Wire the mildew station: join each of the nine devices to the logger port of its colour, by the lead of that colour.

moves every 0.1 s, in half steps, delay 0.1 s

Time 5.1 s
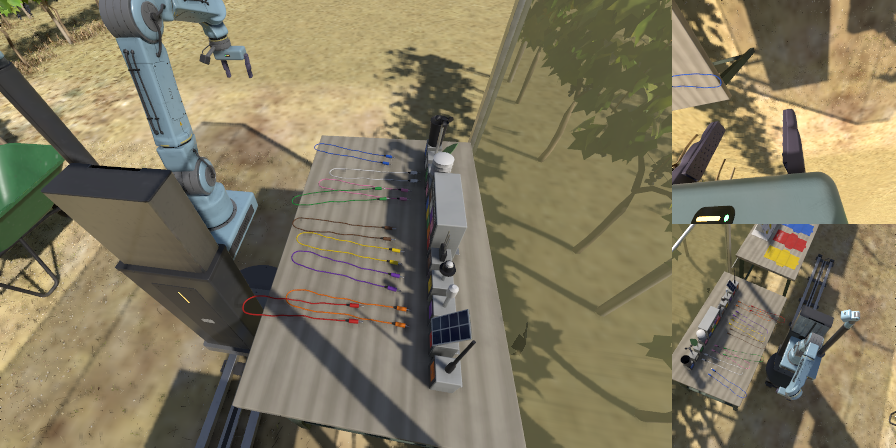C551 R395621528499600500401499516072e381550449

hold
B500500498
B500500493
B500500485
B500500477
B500500470
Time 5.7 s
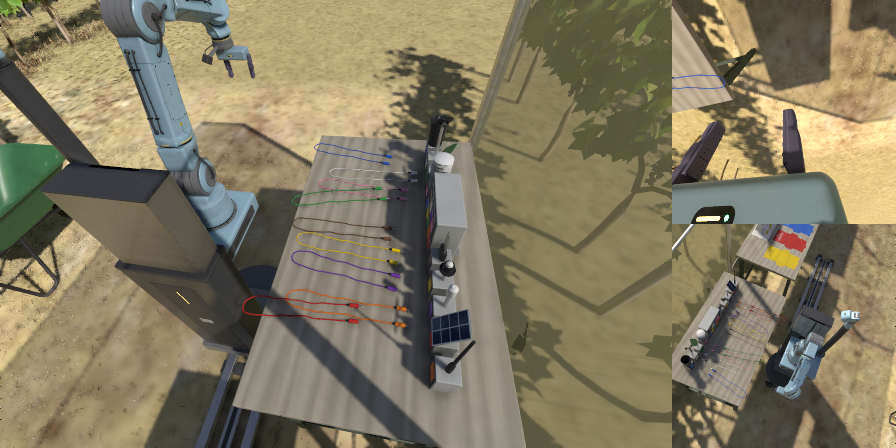C551 R399621527499600500402499519072e382550449

B500500464
B500500457
B500500451
B500500444
B500500438
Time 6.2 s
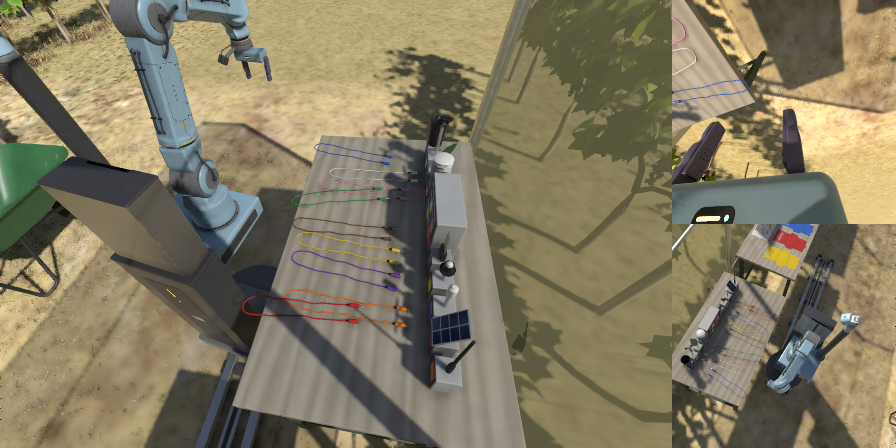C551 R417621522499600500406499534072e387550448

B500500433
B500500430
B500500426
B500500423
B500500421
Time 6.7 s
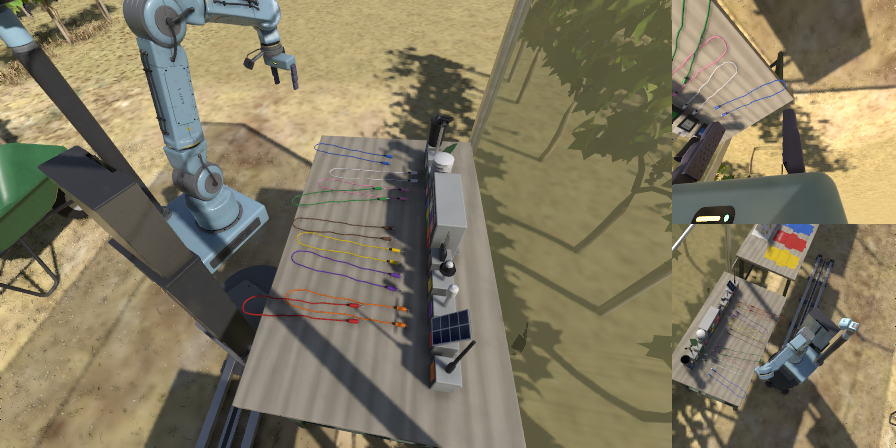C551 R445621508499600500419499558072e396550444

B500500418
B500500418
B500500417
B500500418
B500500418
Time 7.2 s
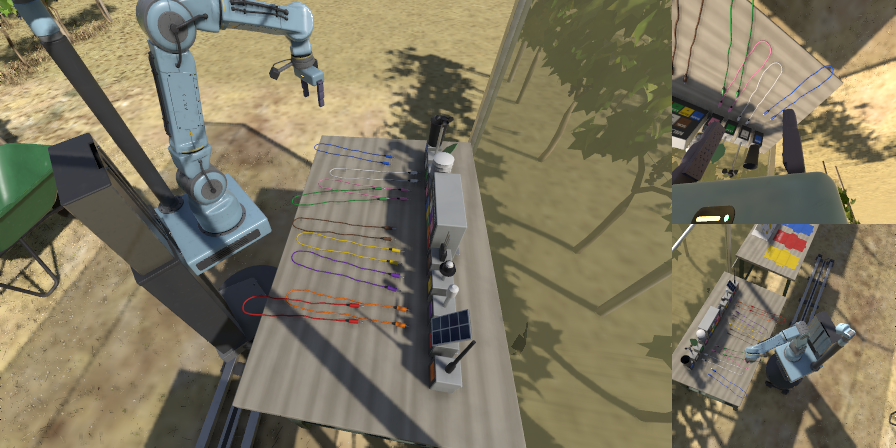C551 R472621482500600500441499580072e406550436

B500500419
B500500422
B500500425
B500500428
B500500432
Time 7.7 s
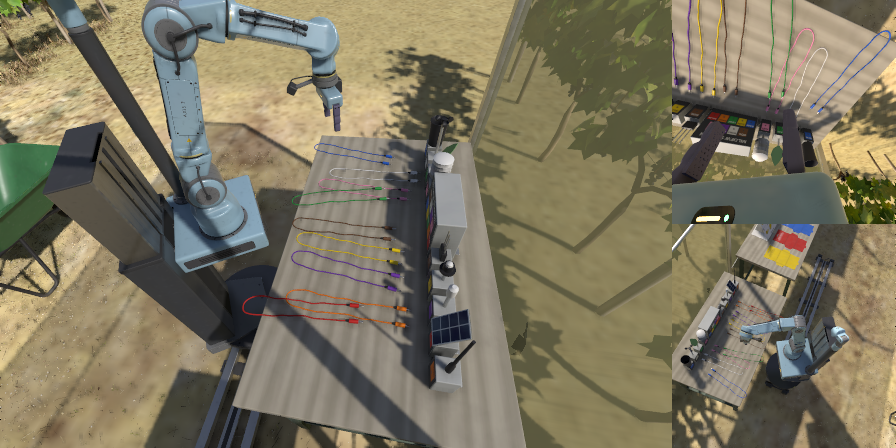C551 R488621451500600501467499594072e412550427

B500500437
B500500443
B500500447
B500500455
B500500461
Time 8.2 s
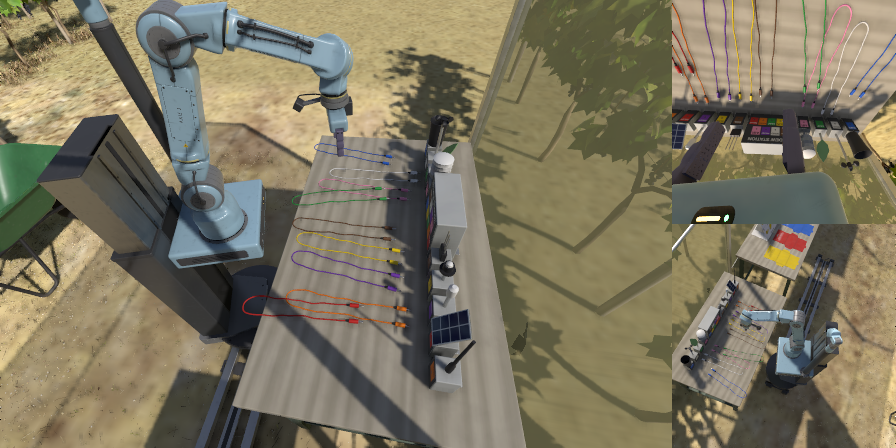C551 R494621425500600501489499599072e414550418

B500500468
B500500475
B500500482
B500500489
hold
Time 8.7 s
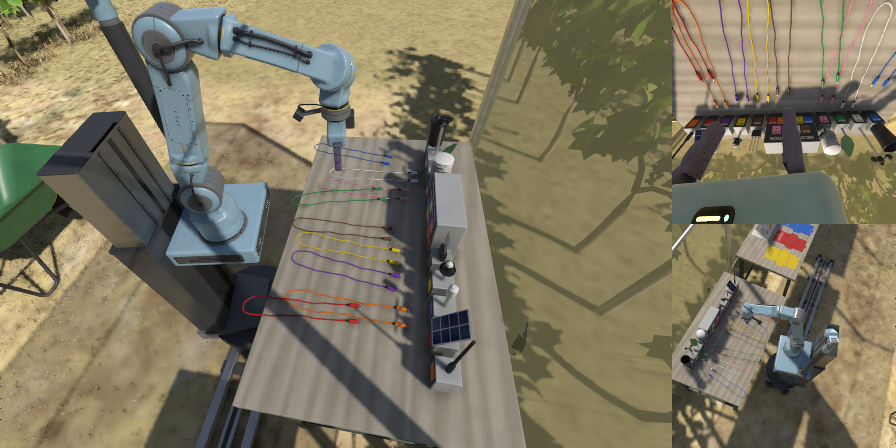C551 R495621413500600501499499600072e415550414

hold
hold
hold
R502504500
R505508503500502498500
R511514505502504498500
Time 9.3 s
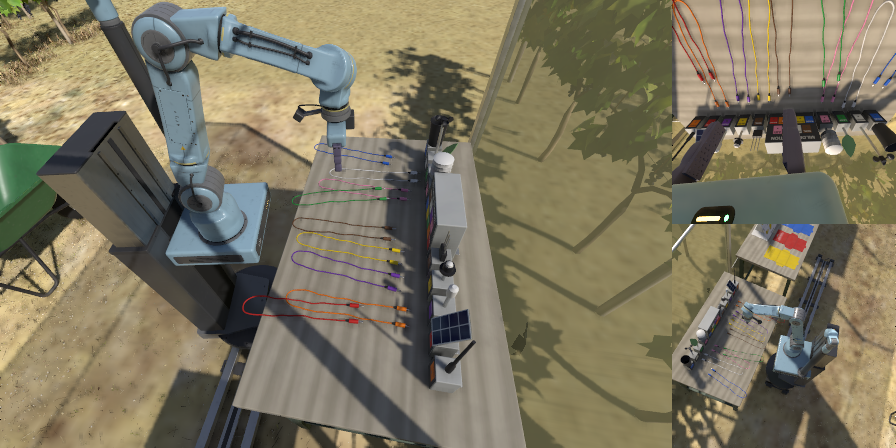C551 R495621412500600501499499600072e415550413

R513520505502506498500
R517526506503508497500
R519530508505510495500e520506494
R522534511507512495500e525506491
R526540510507514495500e528508492
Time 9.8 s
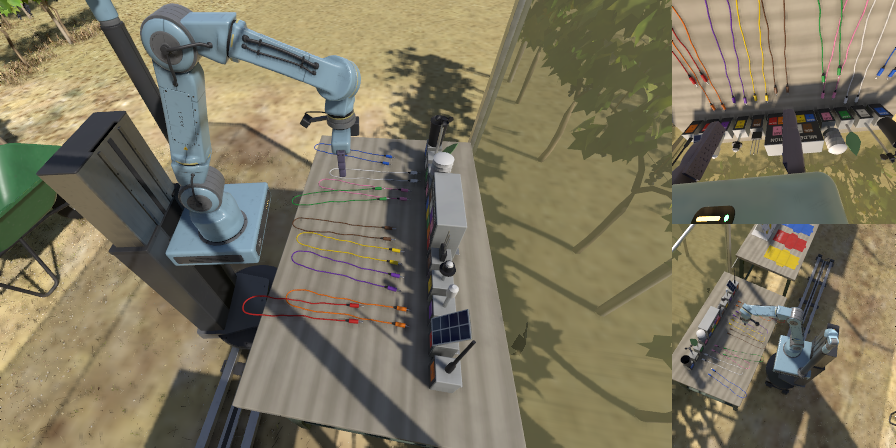C551 R499627414503600503506496600072e419551413

R528544512507516495500e530510492
R529548515510518494500e533512491
R529550515512520494500e533512489
R530554513512522494500e536514486
R532558513514526493500e539516480
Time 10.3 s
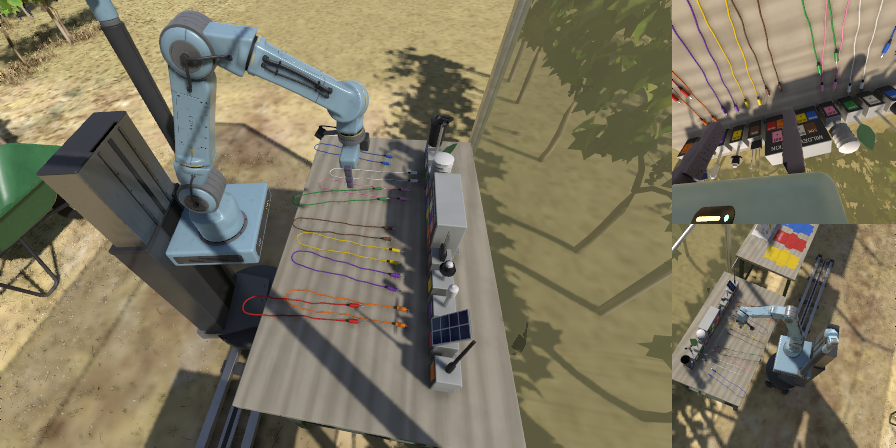C551 R507639418508599511521487597072e428554411

R531558515516530493500e538518476
R533560516518534494500e539520472
R532558513520536492500e540522470
R530558511522538493500e539522464
R529554509524540495500e538524459
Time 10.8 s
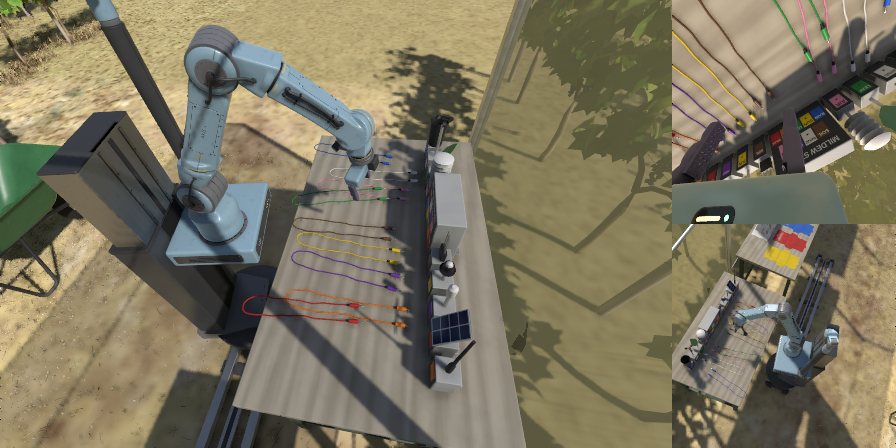C551 R516656422519596522547471583072e439559404

R529550509526544495500e535528455
R527546506528548496500e532530450
R525542499528550496500e528530447
R526538495528550496500e525532442
R524534493530554496500e522534437
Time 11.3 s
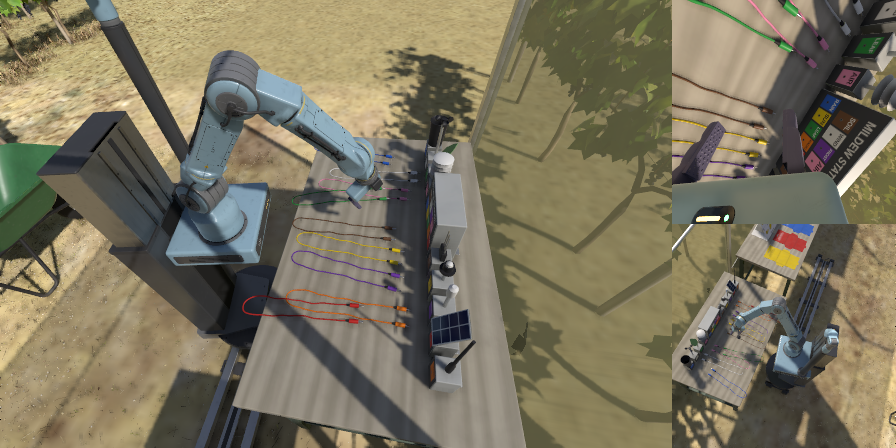C551 R523669423535588533575453547072e448567392

R521528488530556496500
R518522482531556499500
R515516477531556499500
R513512470531556499500e501538431
R509508467531556499500e496538434
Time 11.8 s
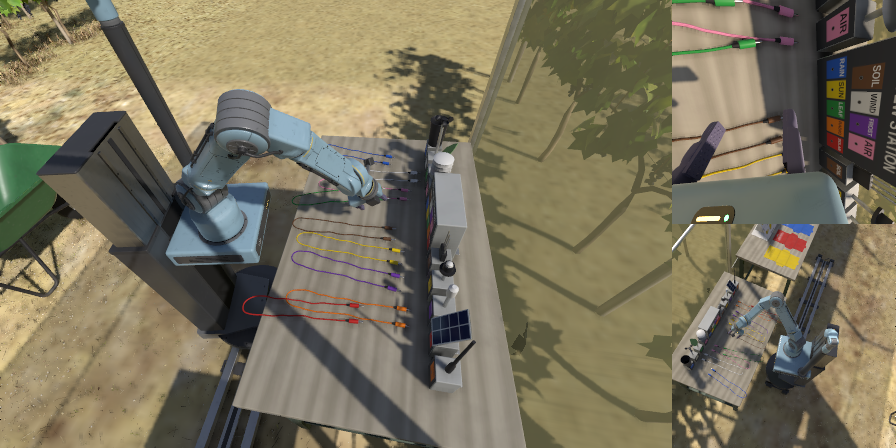C551 R529677419554577533584446488072e453577374

R508504463531556499500e493538431
R503500458529554500500e489538432
R500496455529552500500e484538435
R496494454527550500500e479538438
R494490454525548497500e478538442
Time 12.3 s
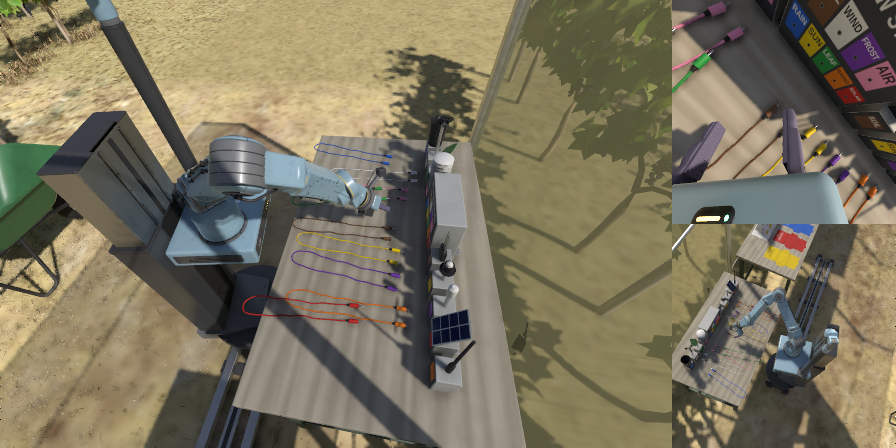C551 R530677408569570521562458434072e450587356

R491490451525548497500e476536443
R489488450525546499500e473536447
R486488452523542499500e472534451
R484486451519540496500e471532455
R483486455517536498500e472530461
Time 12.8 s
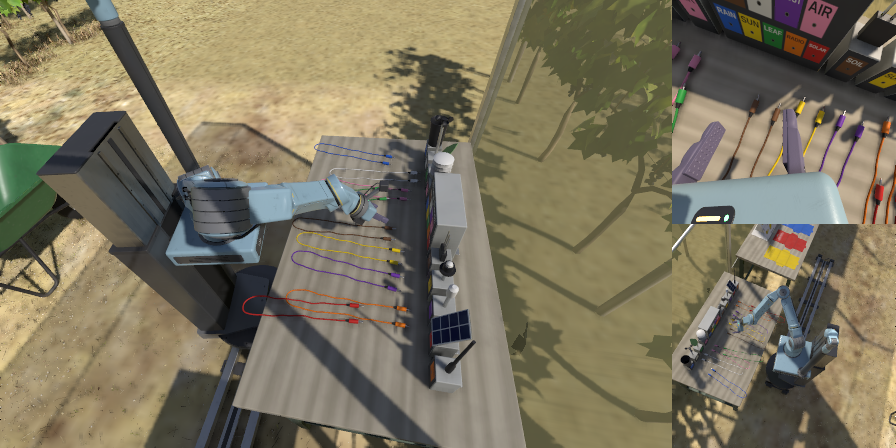C551 R527674395575566504526477406072e443596341

R483486457517534498500e469530462
R483488459515530497500e471526467
R482488463513528497500e474522472
R483488467511524496500e477520476
R486490470511520498500e478518479
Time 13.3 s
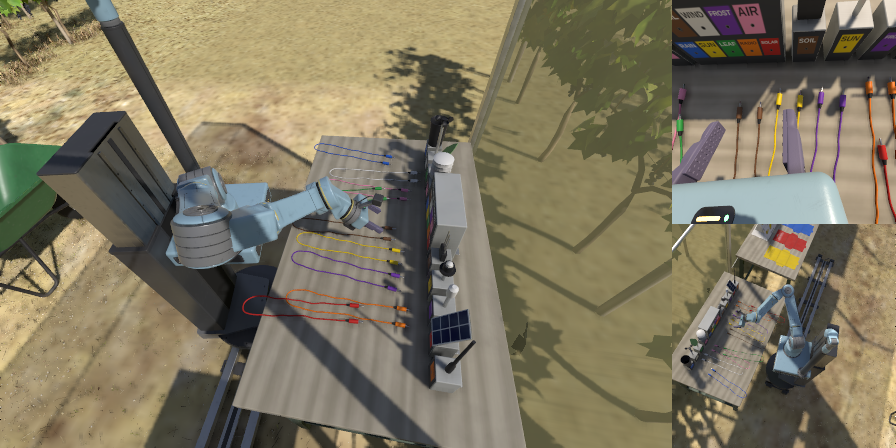C551 R522671383576565490495491401072e435604331

R487492475509518498500e482514482
R488494481507514497500e487512487
R491494486504510499500e488510489
R494496488502508498500
R497498493
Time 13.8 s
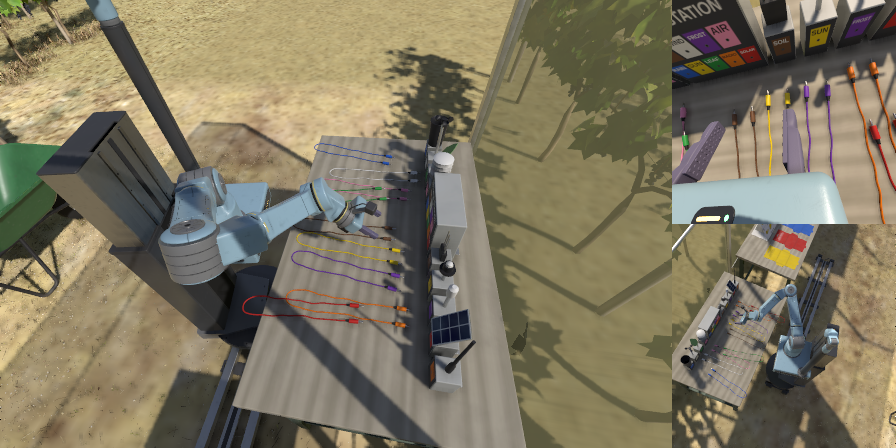C551 R519668377575564484480499402072e430608327

hold
hold
hold
E509499
E531497
E562495
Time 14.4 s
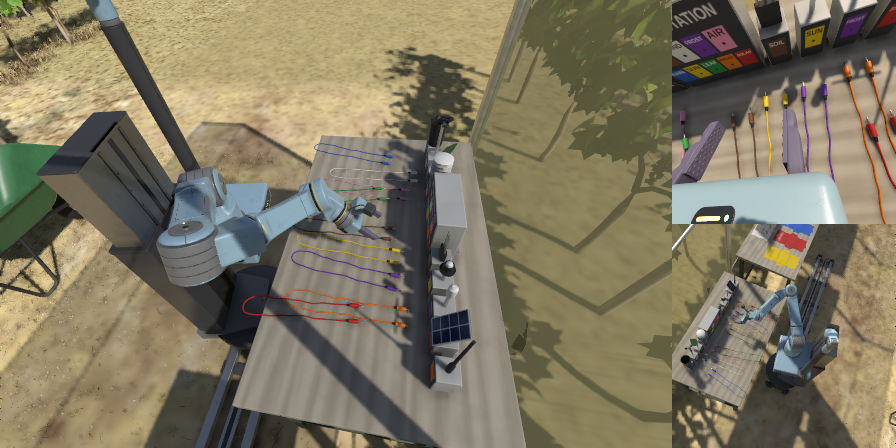C551 R518668376575564483478500403072e430608326

E595492
E623490
E641488
E646487
E639488
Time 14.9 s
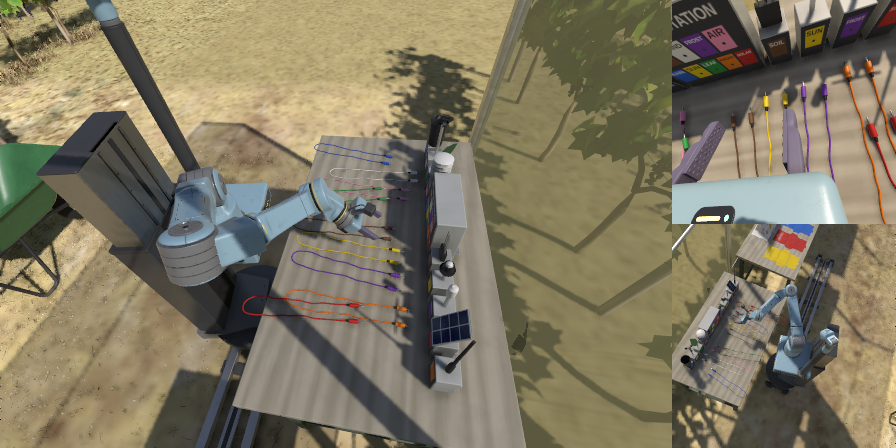C551 R518668376575564483478500403072e430608326

E620490
E591492
E556495
hold
hold
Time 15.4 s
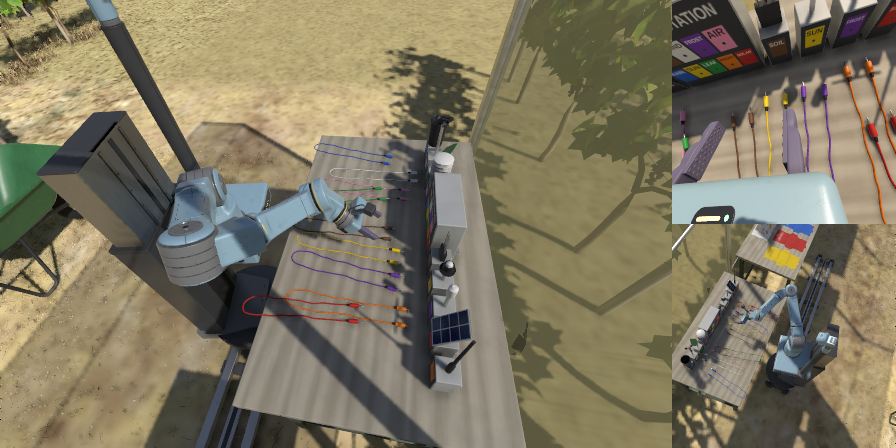C551 R518668376575564483478500402072e430608326

hold
hold
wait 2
R504516499500502500460
R510536500500502500460
R516560499502504502460e533556492
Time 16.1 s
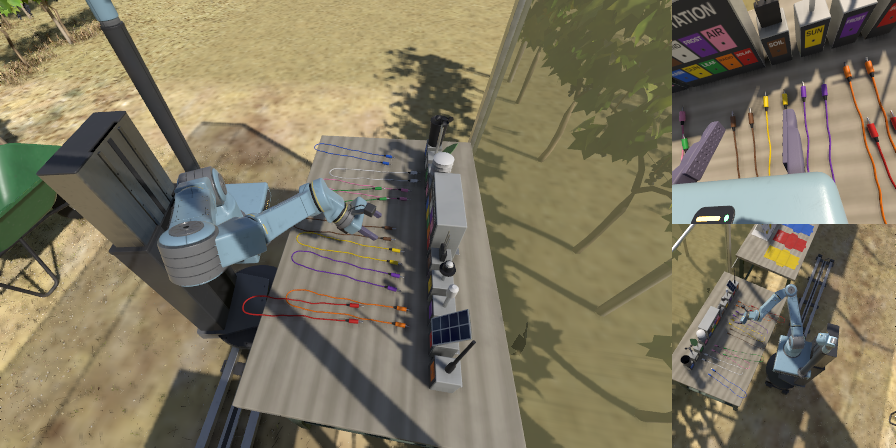C551 R518669376575564482477500403072e431609326

R520576498502506500460e539572491
R522584498500506500466e542578494
R520580498500506500500e536574497
R514560499e524556499
R510542500500502500500e516540501
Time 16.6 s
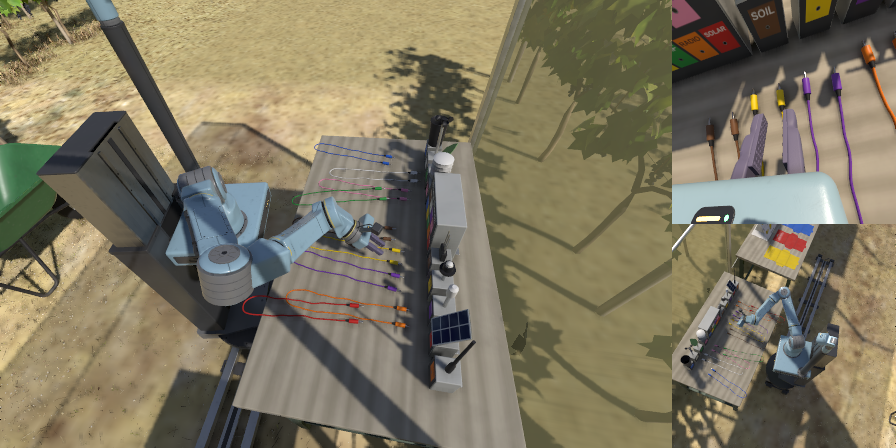C551 R524689376574564479473500404019e441627325

R506522499
hold
hold
hold
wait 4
R513506495
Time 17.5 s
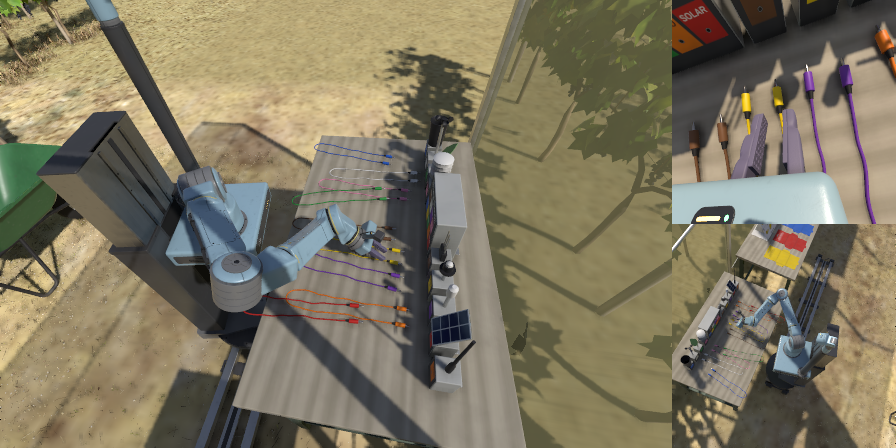C551 R525695376573564479472500404019e443632325

R529514492
R533520492500498500500
R529520492
R519520494
R510520498
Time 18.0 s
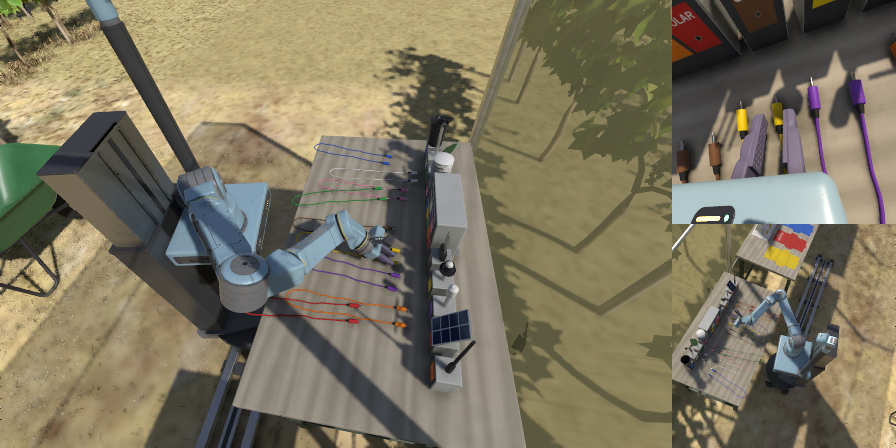C551 R532699374574564479472500404019e445635326

R502512500e502518500
hold
hold
R500500500500500500481
hold
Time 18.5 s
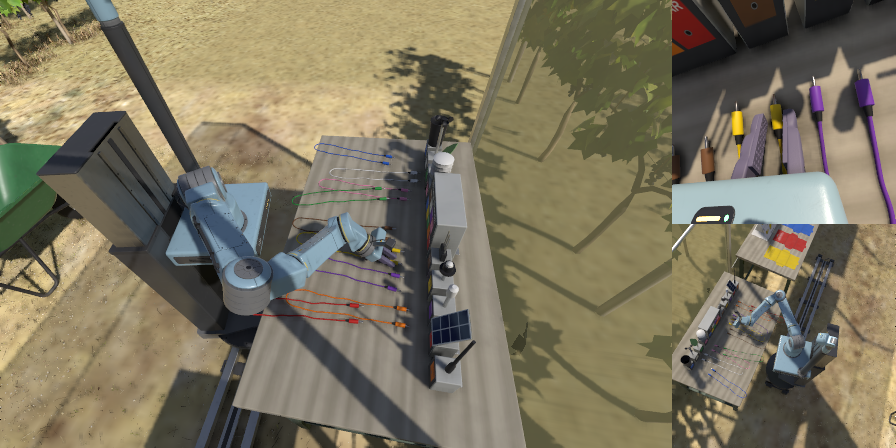C551 R533701374574564479472500404019e446639326

hold
hold
hold
hold
hold
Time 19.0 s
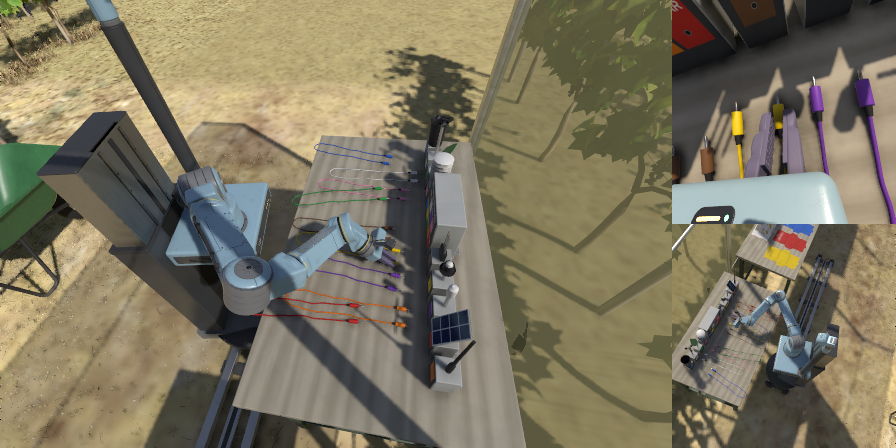C551 R533701374574564479472500404010e446639326

hold
R498480500
R497460494
R512460467500494500500e473468489
R530472433500490500500e462480481
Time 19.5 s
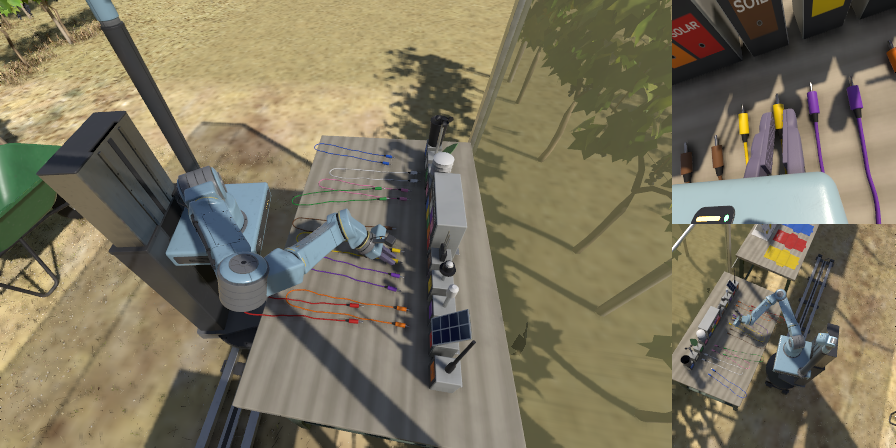C551 R533696373574564480473500404010e445634326

R540480413500488500500e462488481
R541484415500488500500e471488487
R534490434500490500500e482492493
R524494455500492500500
R512498475
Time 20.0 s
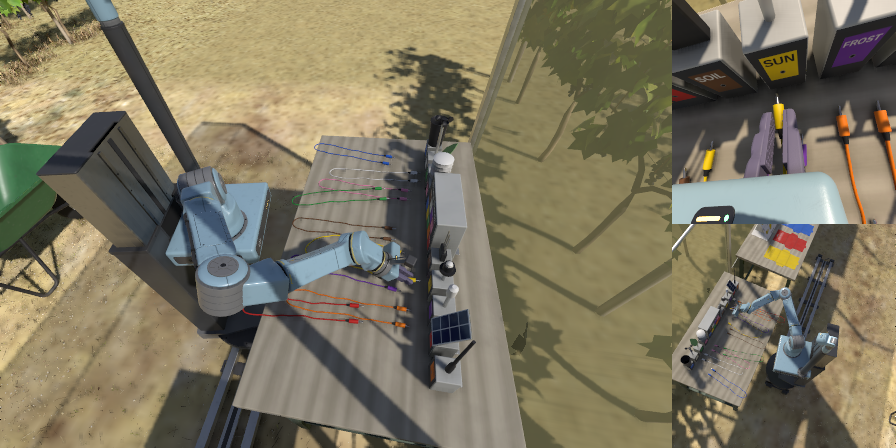C551 R543692353575565487483500401010e437630322

hold
hold
hold
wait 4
R508500500
R516500499498500502500
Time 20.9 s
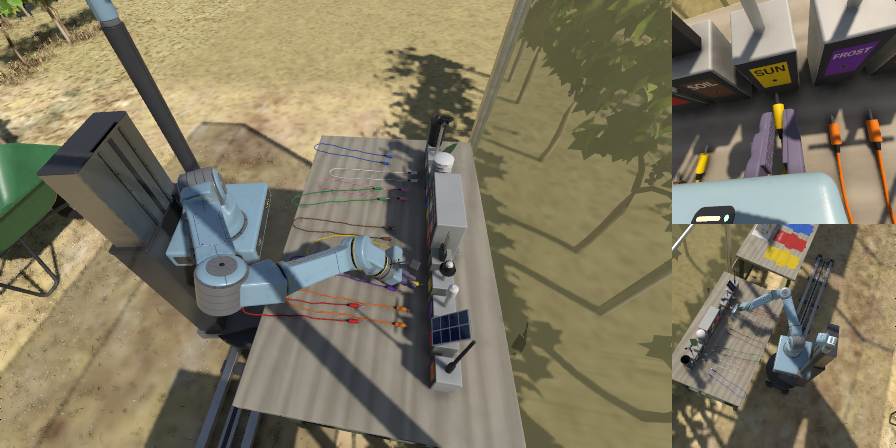C551 R543692351575565488484500401010e436630322

R518500497
R516500497500500502500
R514500497
R514500497
R516500497
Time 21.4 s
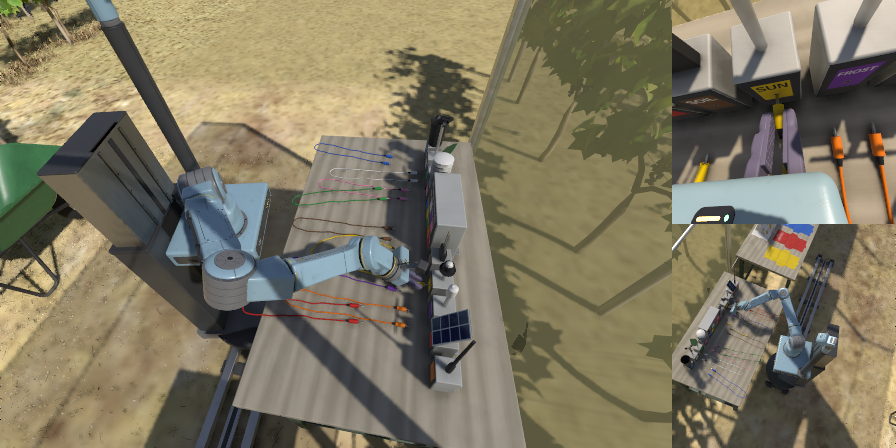C551 R548692350574566488484500401010e440628324

R520502496
R524502495
R526502495
R524502495
hold
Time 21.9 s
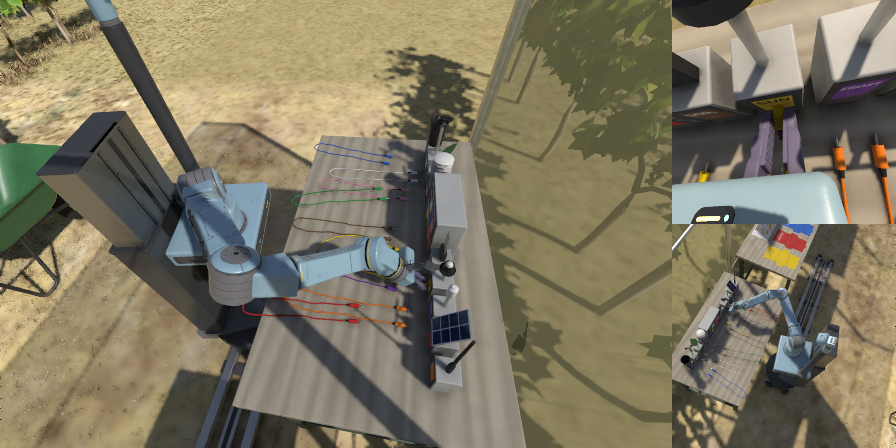C551 R551692349573567488484500401011e443628326

R508500498
R502500500e495514493
R498500500
R496500501
hold
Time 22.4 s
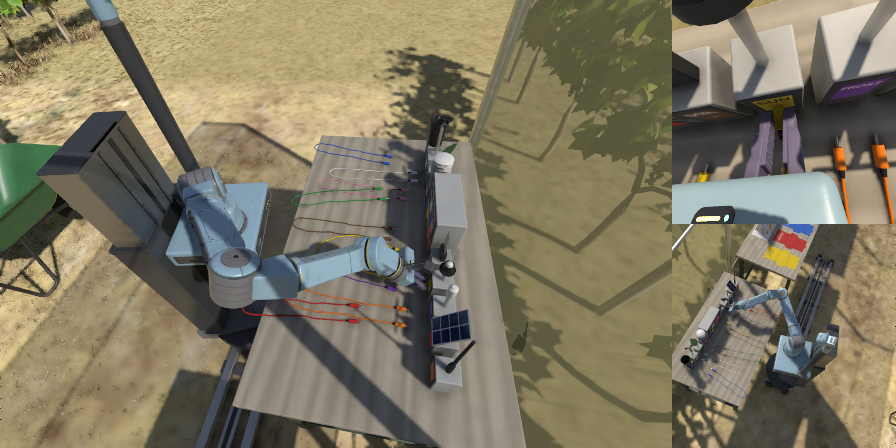C551 R551692349574566488484500401010e443629325

hold
R496500501500500500510
R496500501500500500508
hold
R498500502
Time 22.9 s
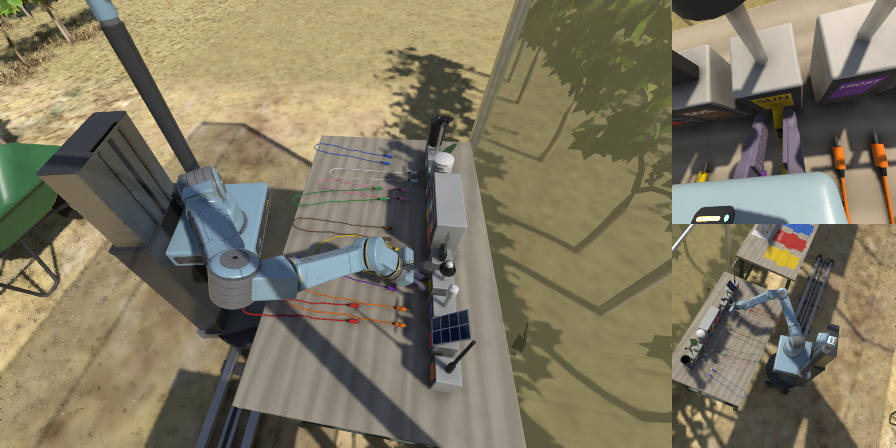C551 R550692349574566488484500401019e442629325

hold
hold
R482484501
R465470509
R454468535
R454478568500502500500
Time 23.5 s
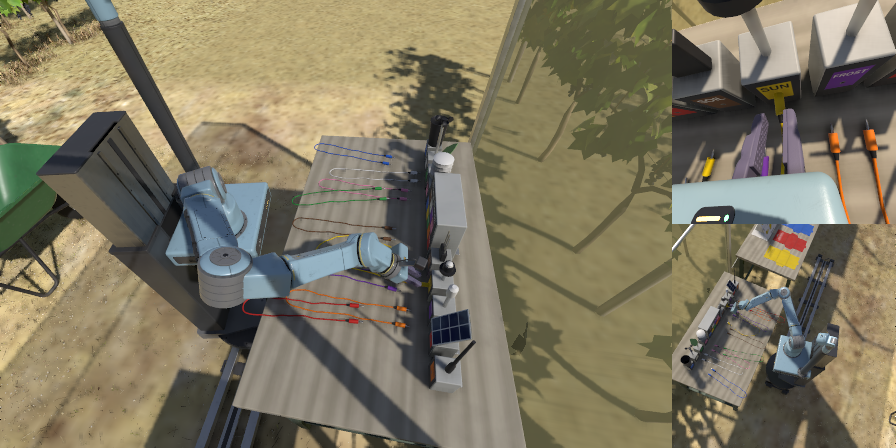C551 R545688351574566487484500401019e439626324

R458492589e512494508
R464508599500504500500e529508513
R467520602502504500500e543514522
R469522604500502498500e553510531
R469522602500502498500e560514537
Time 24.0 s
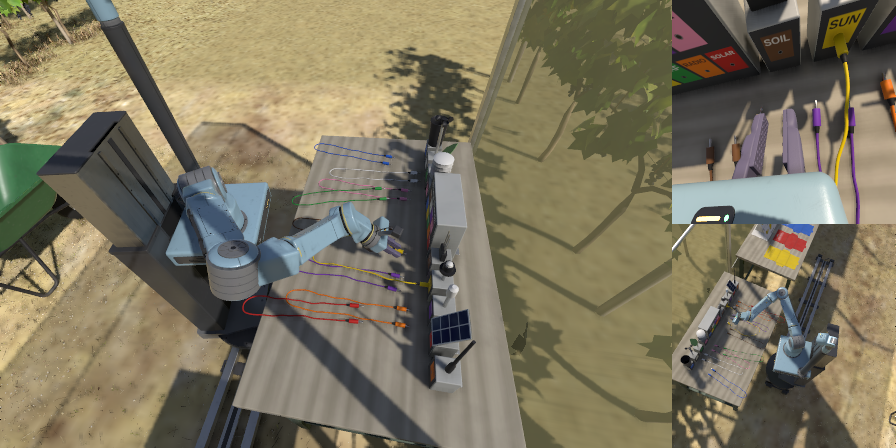C551 R535688377574565486481500402019e443624327

R469522602500504500500e565518542
R468522600500504500500
R470522597
R476518576502502500500
R484512554502502500500
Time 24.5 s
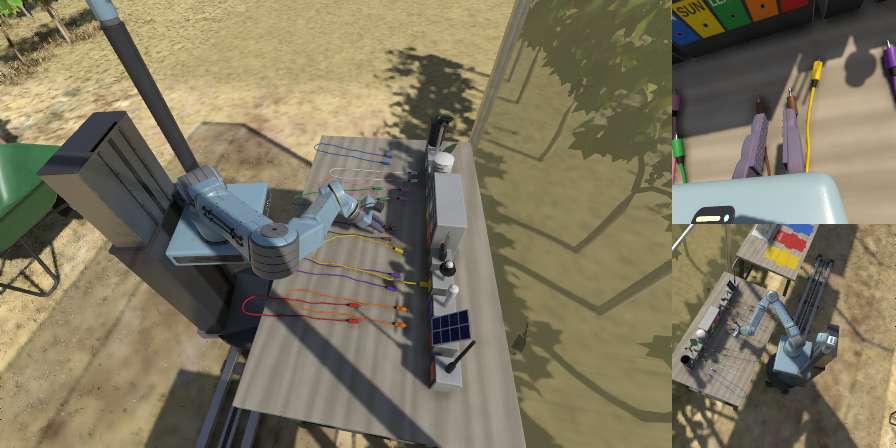C551 R526694404575565484479500402019e461628340

R493506526e520508521
R498502509e508508509
hold
hold
R500500500
hold
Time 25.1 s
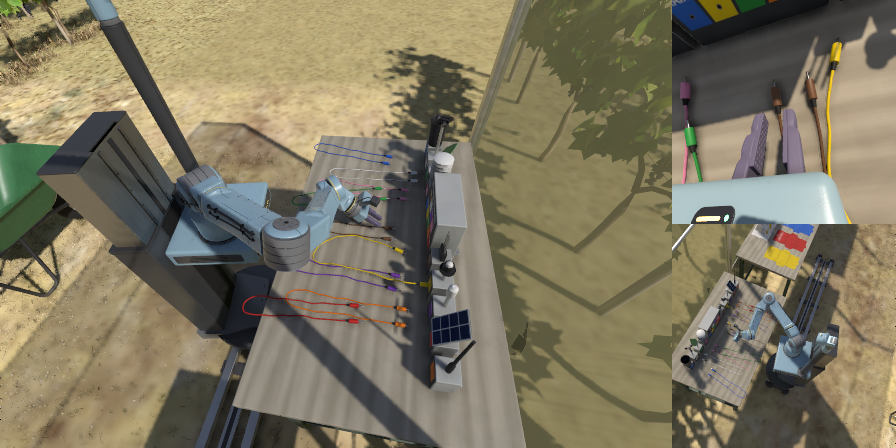C551 R525695409575564483478500402019e466629345

R508504498
R522510498
R532516496500498500500
R532518496
R524522497e506528501
R514522499e504528497
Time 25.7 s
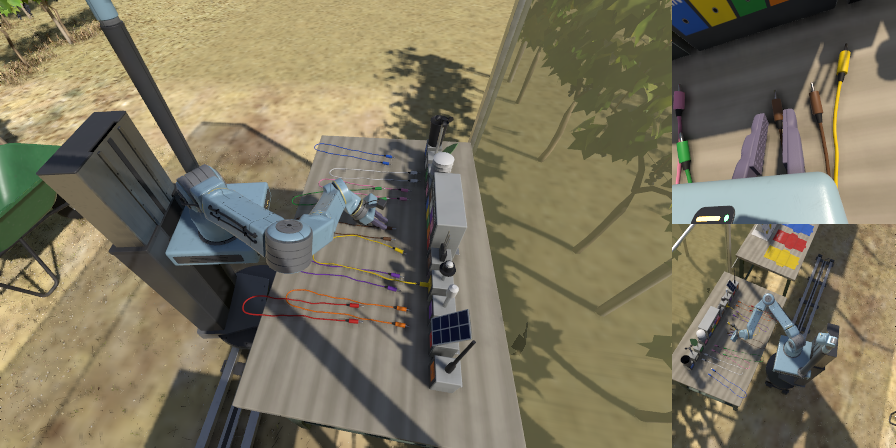C551 R530698408575565484479500402019e467632345

R506516499
R502508500
hold
hold
R500502500500498500491
